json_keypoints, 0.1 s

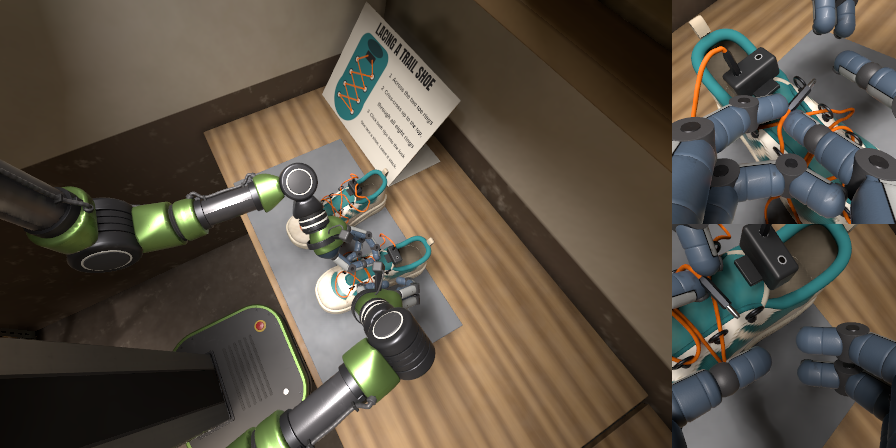R 546 -51 134, 62 28 -73, 72 -56 40, 14, tips 0 -16 130, 12 15 131, -12 15 131. L 530 23 135, 63 -56 -54, -75 -61 -23, 0, tips 0 8 145, 12 -6 145, -12 22 98. Base. Camera 361 -136 800, 19 37 -91, 89 -45 0
{"right": {"points": [471.3, -84.3, 221.2, 533.7, -41.2, 126.7, 558.4, -60.6, 140.4], "thumb": [0.0, -16.2, 129.7], "index": [11.5, 15.5, 130.6], "middle": [-11.5, 15.0, 130.6]}, "left": {"points": [455.2, 90.4, 199.6, 522.8, 16.6, 132.7, 537.9, 28.8, 137.4], "thumb": [0.0, 8.2, 145.3], "index": [11.5, -6.2, 145.1], "middle": [-11.5, 21.7, 97.8]}, "base": [0.0, 0.0, 0.000]}

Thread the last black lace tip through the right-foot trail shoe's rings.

{"right": {"points": [489.9, -104.6, 216.4, 538.8, -43.6, 123.8, 566.0, -62.7, 131.8], "index": [11.5, 14.9, 130.8], "middle": [-11.5, 14.3, 130.7]}, "left": {"points": [451.1, 79.3, 204.4, 525.3, 17.4, 132.5, 539.6, 29.4, 139.7], "thumb": [0.0, 7.7, 145.2], "index": [11.5, -4.5, 144.7], "middle": [-11.5, 21.3, 98.1]}, "base": [0.0, -0.1, 0.000]}
